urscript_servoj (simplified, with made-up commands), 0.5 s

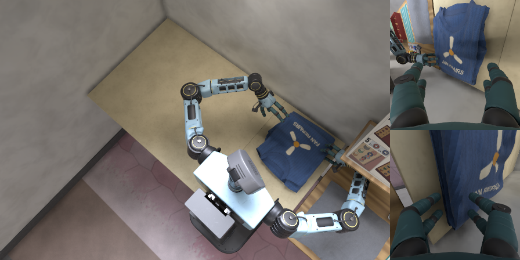R joints 62 46 -77 63 123 -66 -87, 560 -206 48, 5 71 -71, 5 70 71, 50, tips 19 -33 131, 19 33 131, -19 33 131, -19 -33 131. L joints 77 56 -74 103 115 -67 -49, 479 106 214, 0 -67 -74, 0 74 -67, 112, tips 19 66 131, 19 -66 131, -19 -66 131, -19 66 131. Torso joints 670. Base. Camera -130 -108 1700, 18 29 -94, 69 -72 -9
right: servoj([1.0907, 0.8113, -1.3364, 1.0988, 2.1519, -1.1477, -1.5125])
right: rq_move(142)
right: set_thumb([0.019, -0.033, 0.131])
right: set_index([0.019, 0.033, 0.131])
right: set_middle([-0.019, 0.033, 0.131])
right: set_ring([-0.019, -0.033, 0.131])
left: servoj([1.3456, 0.9788, -1.2887, 1.7908, 2.0034, -1.1759, -0.8627])
left: rq_move(0)
left: set_thumb([0.019, 0.066, 0.131])
left: set_index([0.019, -0.066, 0.131])
left: set_middle([-0.019, -0.066, 0.131])
left: set_ring([-0.019, 0.066, 0.131])
set_torso([0.670])
set_base([0.000, 0.000, 0.0000])

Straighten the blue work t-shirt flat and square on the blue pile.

right: servoj([1.1031, 0.7861, -1.3363, 1.0892, 2.1392, -1.1754, -1.5241])
right: rq_move(169)
right: set_thumb([0.019, -0.026, 0.131])
right: set_index([0.019, 0.026, 0.131])
right: set_middle([-0.019, 0.026, 0.131])
right: set_ring([-0.019, -0.026, 0.131])
